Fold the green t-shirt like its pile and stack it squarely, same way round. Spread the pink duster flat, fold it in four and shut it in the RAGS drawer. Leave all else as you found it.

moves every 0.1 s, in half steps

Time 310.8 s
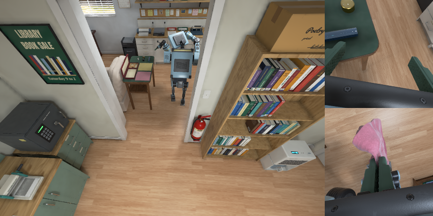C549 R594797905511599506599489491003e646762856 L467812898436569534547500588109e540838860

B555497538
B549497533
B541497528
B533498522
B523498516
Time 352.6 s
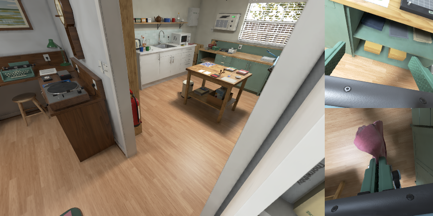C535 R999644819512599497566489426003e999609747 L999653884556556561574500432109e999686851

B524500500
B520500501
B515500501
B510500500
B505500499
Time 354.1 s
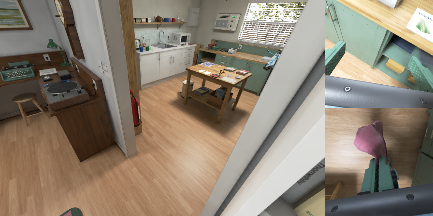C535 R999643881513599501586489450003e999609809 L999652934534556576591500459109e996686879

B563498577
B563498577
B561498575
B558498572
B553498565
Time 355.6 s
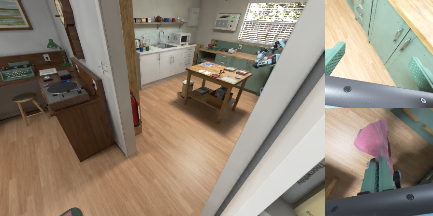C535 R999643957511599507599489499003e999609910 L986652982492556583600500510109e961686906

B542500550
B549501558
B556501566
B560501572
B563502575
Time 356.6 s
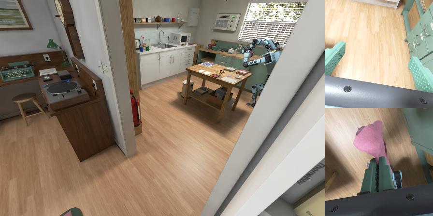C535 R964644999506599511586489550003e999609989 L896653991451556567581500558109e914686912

B547501557
B540500548
B532500538
B522500527
B512500516
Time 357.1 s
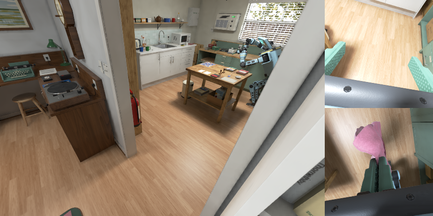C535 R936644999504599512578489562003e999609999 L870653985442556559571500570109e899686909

B505500505
B507499500
B516499500
B527498501
B536498502
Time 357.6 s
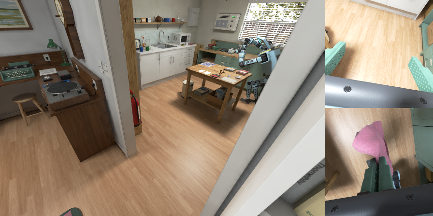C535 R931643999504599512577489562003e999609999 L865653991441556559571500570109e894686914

B544498502
B551497502
B557497503
B562497503
B565497503
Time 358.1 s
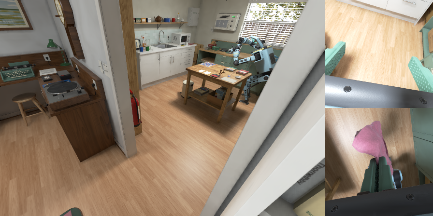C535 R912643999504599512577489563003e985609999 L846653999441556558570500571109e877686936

B567496503
B568496503
B567497503
B565497503
B561497503
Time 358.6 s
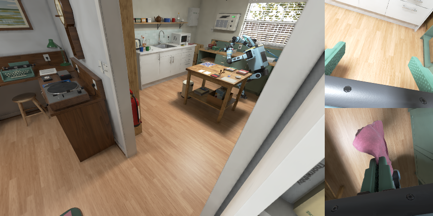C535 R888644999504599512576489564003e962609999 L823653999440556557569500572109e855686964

B556497503
B550497503
B543497502
B535498501
B527499501
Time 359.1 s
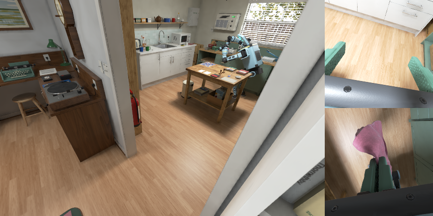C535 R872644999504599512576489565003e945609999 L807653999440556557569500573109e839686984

B517499501
B508500501
hold
hold
hold
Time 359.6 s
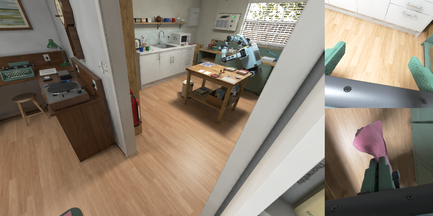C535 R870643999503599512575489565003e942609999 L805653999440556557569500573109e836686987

hold
hold
hold
hold
hold
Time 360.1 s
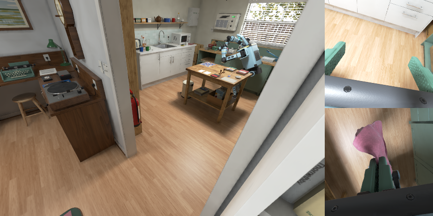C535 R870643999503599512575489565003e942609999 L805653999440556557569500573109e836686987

hold
hold
hold
hold
hold
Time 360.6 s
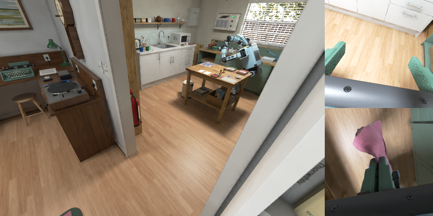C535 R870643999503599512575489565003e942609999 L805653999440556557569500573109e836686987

hold
hold
B506502497
B516504492
B526506486
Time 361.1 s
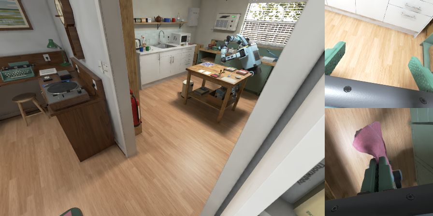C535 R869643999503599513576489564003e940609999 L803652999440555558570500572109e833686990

B535508482
B544510478
B551512474
B557513471
B561514469
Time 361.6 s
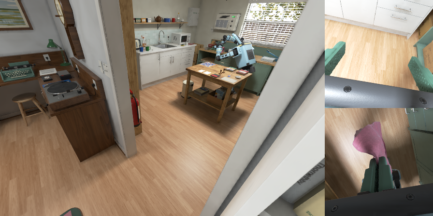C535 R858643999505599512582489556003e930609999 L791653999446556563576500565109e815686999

B563514468
B566515466
B566515466
B564514467
B560513469
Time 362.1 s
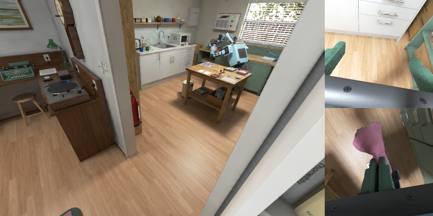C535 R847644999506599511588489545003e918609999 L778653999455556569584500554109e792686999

B556512471
B550511474
B544510478
B535509482
B526507486
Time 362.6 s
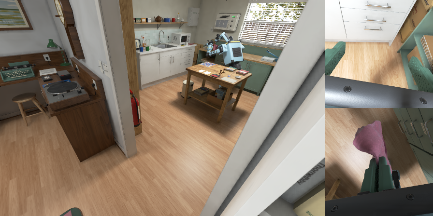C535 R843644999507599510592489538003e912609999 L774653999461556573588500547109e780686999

B516504491
B507502496
B502502494
B503505484
B507511470
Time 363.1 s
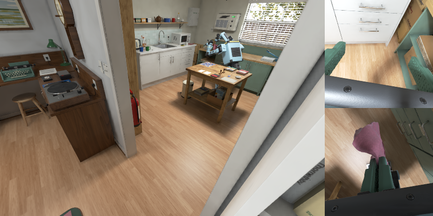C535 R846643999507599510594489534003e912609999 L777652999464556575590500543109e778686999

B511515458
B514519447
B516522438
B518524432
B519525428
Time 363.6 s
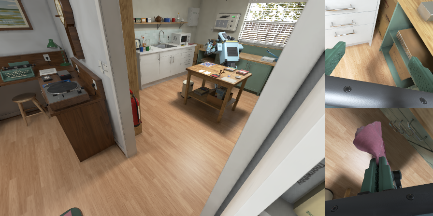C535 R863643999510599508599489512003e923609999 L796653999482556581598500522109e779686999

B520526425
B520526425
B519525428
B517523432
B515520440
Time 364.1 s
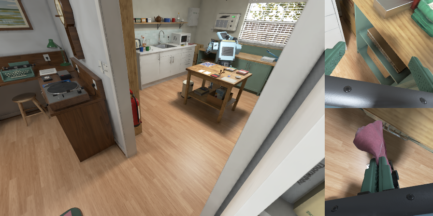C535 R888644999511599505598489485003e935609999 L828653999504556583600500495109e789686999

B513517449
B510514459
B507510471
B503506485
B500502493
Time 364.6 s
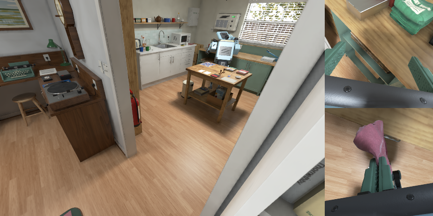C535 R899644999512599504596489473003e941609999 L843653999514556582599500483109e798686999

B498502489
B495505476
B493509462
B491512449
B490514440
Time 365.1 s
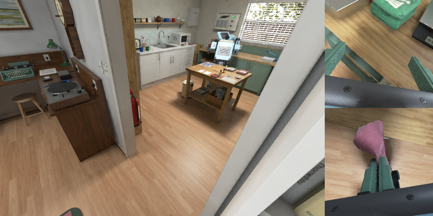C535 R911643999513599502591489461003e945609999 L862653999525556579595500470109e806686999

B488515433
B487517428
B487517427
B488517428
B488516432
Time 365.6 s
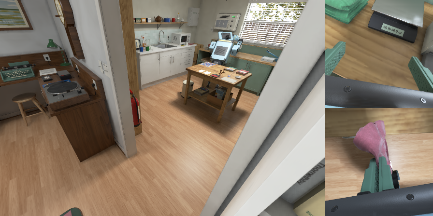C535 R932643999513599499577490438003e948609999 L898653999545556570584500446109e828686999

B489514438
B491512446
B493509457
B494507469
B497504483
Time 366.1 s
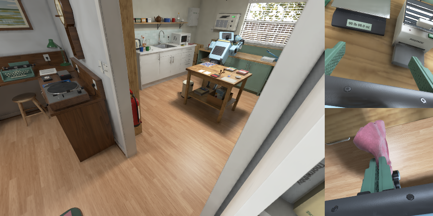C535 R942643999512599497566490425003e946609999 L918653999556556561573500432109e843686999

hold
hold
hold
hold
hold
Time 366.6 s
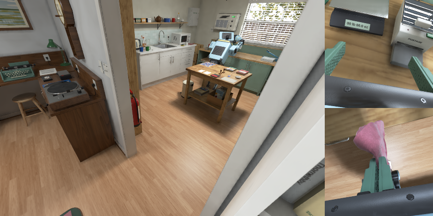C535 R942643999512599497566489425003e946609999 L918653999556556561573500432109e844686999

hold
hold
hold
hold
hold
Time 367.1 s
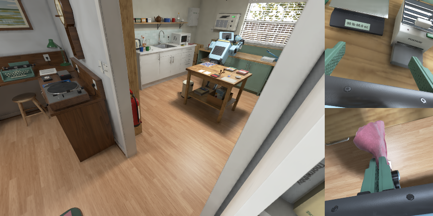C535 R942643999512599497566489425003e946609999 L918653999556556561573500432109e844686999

hold
hold
hold
hold
hold
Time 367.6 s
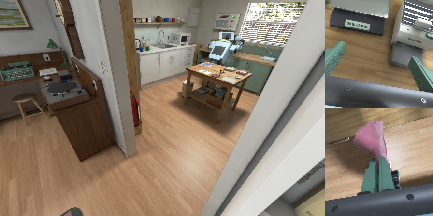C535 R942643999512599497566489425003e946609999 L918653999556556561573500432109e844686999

hold
hold
hold
hold
hold
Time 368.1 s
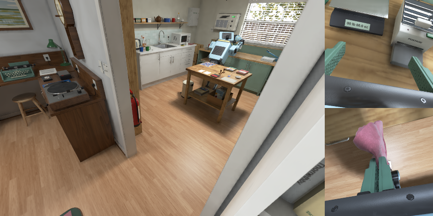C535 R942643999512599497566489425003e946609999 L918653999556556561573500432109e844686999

hold
hold
hold
R497502486 L487508487503506503495
R497504472501500502500 L473514475508512506487
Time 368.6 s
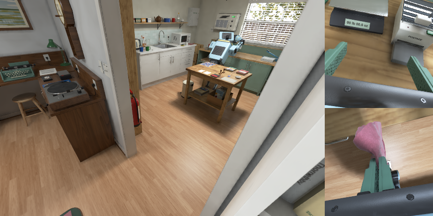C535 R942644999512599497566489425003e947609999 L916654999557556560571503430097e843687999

R496504463 L464518470509514508500
R496506463 L466520469509514508491
R495508461499500503500 L466526467509516508500
R497508461 L464528468511518509490
R497510459501502502500 L466530467511518509500
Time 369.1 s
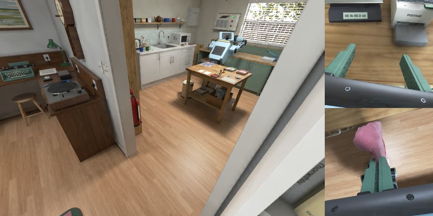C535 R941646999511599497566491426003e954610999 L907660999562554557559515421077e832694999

R497512461501502504500 L468532468511518509490
R502514461 L473536471512520511500
R504514461 L476538472512520511496
R504516461499500503500 L481542475512520511500
R504520463499500504500 L483546476512520511497
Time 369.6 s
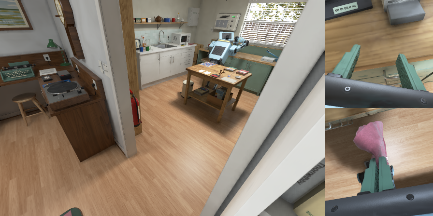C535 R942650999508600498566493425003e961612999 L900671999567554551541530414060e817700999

R507524464 L486552477514522510500
R508526461501500502500 L488556477514522510497
R506528462501500502500e519514462 L490558478514522510500
R507532464501500502500e518512458 L490562478515524512496
R509536465501500502500 L490566478515524512500
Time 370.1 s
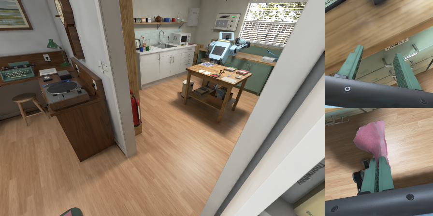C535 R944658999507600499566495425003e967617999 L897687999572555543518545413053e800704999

R509536465501500504500 L493568479514524510497
R510534467 L493570479515524512500
R511534471 L494570481515522512497
R511534475499502503500 L494572481514522510500
R512534479 L496572480514522510500
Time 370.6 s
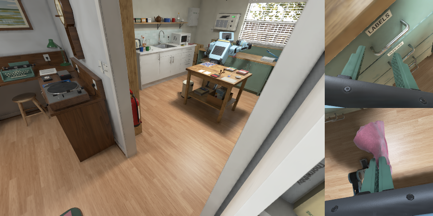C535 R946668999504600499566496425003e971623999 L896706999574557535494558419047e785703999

R513532481501500502500 L494570483512520511500
R513530481 L494572483510518509500
R511530482501500502500 L494572483511518509500
R511530484 L496572482511518509500
R512528485501500502500 L497574484511516507500
